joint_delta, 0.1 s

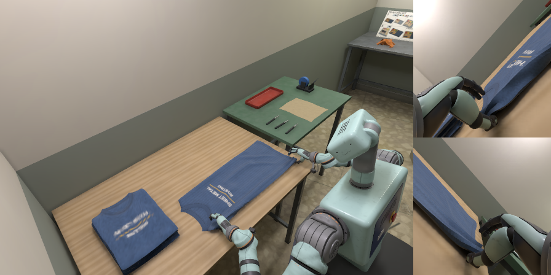R joints 0 62 -18 132 -3 -53 89, 465 -306 29, 58 1 -82, 82 1 58, 47, tips 13 10 104, 18 70 105, 3 70 105. L joints -3 57 -14 133 -1 -52 82, 459 306 28, 58 0 -82, -82 -1 -58, 46, tips 13 -11 104, 18 -70 105, 3 -70 105. Torso joints 189. Base. Camera -50 726 1027, 62 -49 -61, -66 -75 -7

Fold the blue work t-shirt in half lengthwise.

R494502504507502496500512t499488500i500500500m500501500 L494501503506501498500515t499516499i500500500m500500500 B500500500
